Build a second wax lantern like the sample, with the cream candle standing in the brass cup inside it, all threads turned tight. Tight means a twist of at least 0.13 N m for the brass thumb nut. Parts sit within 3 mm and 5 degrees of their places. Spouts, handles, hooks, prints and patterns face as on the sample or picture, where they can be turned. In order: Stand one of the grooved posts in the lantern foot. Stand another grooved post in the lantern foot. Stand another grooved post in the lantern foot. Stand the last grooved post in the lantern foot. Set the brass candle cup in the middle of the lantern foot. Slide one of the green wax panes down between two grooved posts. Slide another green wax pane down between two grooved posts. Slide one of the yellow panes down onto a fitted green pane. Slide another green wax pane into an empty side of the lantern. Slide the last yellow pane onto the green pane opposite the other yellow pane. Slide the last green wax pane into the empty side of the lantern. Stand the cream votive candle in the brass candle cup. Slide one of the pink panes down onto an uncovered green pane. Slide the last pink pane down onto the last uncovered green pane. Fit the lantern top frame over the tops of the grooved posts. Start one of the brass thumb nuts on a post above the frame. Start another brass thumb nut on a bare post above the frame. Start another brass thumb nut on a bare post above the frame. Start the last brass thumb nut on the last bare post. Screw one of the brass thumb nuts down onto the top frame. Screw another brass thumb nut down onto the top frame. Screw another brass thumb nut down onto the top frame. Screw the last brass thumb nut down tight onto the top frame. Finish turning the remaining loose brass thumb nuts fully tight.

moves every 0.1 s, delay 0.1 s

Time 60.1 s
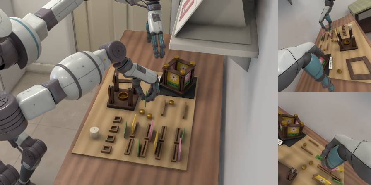C538 R508741550505600501599495488000t521545653i533564654m509565654e398700470 L520736636500600499472501596119t521514652i530370654m506370654e431704732

R462488540500502501500e500481509
R462488540501503501500e502483511
R462487540501503501500e503481514
R463489540500502501500e504481516
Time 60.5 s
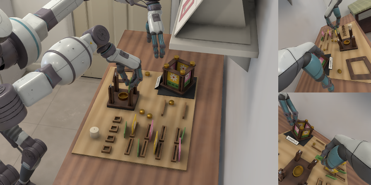C538 R492736566506600501599495484000t521545653i533564654m509565654e397693474 L520736635500600499472501596119t521514652i530370654m506370654e431704732

R463491539500502501500e505482518
R464497538500503501500e507486519
R475510526e508496514
R487521514500502501500e507502508
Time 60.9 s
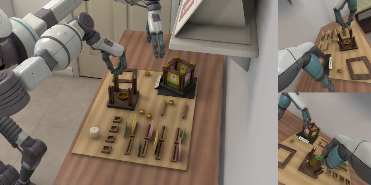C538 R477733583506600501598494480000t521545653i533564654m509565654e399685481 L520736636500600499472501596119t521514652i530370654m506370654e431704732

R496517504e505505503
R499507501t501510497i498494498m500495498
hold
R500500500
